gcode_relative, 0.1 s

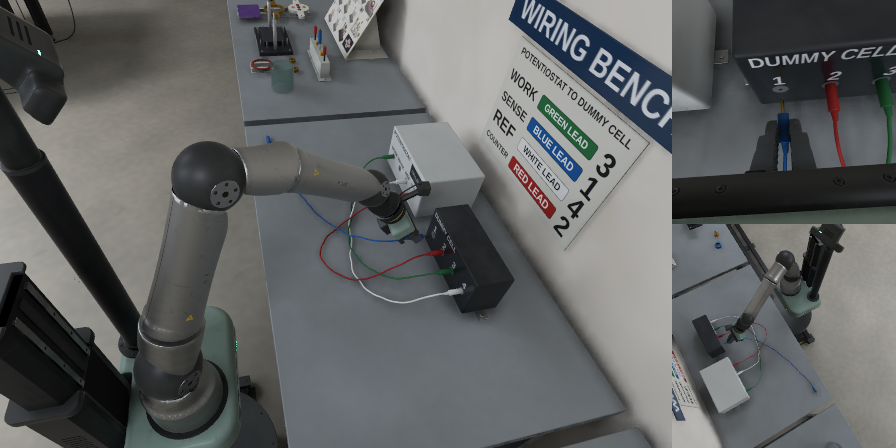R 597 224 60, 61 1 -79, 1 -100 0, 11. Base. Camera 222 -343 796, 19 64 -74, 97 -22 7

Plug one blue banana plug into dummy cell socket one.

G91 G1 X3.8 Y0.4 Z-0.1 A0.1 B0.7 C0.1 S0.0
